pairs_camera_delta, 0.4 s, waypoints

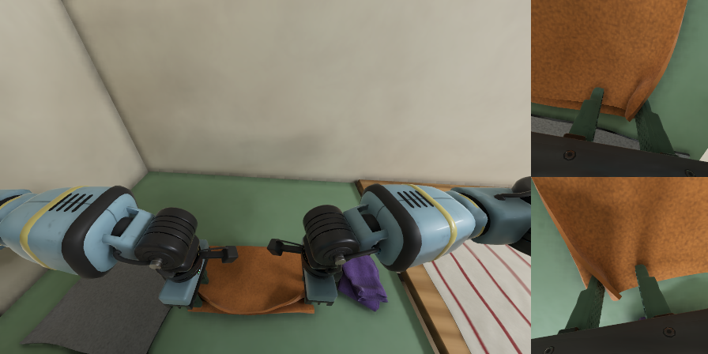R 99 256 408, -1 79 61, 6 -61 79, 36. L -149 259 403, 1 79 61, -6 61 -79, 36. Base. Head 0 38. Camera 1324, 0 -79 -62

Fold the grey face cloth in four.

R: position x=-2 y=+4 z=-44 rotation rx=+0.0 ry=+0.7 rz=+0.3 | L: position x=-3 y=+4 z=-44 rotation rx=+0.0 ry=+0.6 rz=+0.5
